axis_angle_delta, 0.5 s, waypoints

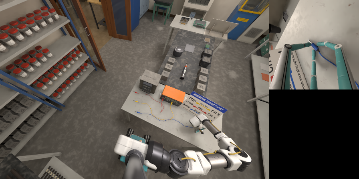R 411 -618 15, 7 -58 -81, -9 81 -58, 25, tips 0 -20 199, 17 8 199, -17 8 199. Base. Camera 37 11 1194, 46 16 -87, 33 -94 -1

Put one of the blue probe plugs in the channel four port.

position: 0.0 -0.1 -0.2; rotation: 0.28 0.93 -0.24 0.1; gripper: 0.2; thumb: 0.0 0.0 0.0; index: -1.5 -0.5 -0.3; middle: 1.4 -0.4 -0.3
base: 0.0 0.0 0.0
